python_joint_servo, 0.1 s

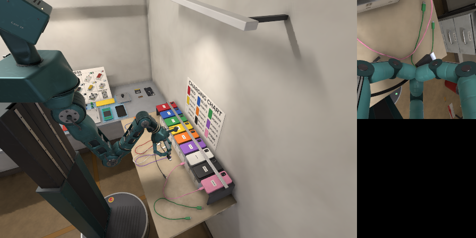R joints -22 7 135 -4 -106 124, 436 46 248, 33 -48 -81, -48 -83 29, 0, tips 0 -9 137, 5 3 135, -8 5 137. Torso joints 822. Base. Camera 445 -524 1016, 5 74 -67, 100 -4 3
arm.servo_j([-0.383, 0.117, 2.360, -0.065, -1.851, 2.168])
arm.gripper.move(0.000)
arm.move_thumb(0.000, -0.009, 0.137)
arm.move_index(0.005, 0.003, 0.135)
arm.move_middle(-0.008, 0.005, 0.137)
torso.move(0.822)
base.move(0.000, 0.000, 0.000)

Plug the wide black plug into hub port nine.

arm.servo_j([-0.191, 0.112, 2.305, 0.200, -1.835, 2.032])
arm.move_thumb(0.000, 0.003, 0.128)
arm.move_index(-0.007, -0.004, 0.124)
arm.move_middle(0.007, -0.004, 0.124)
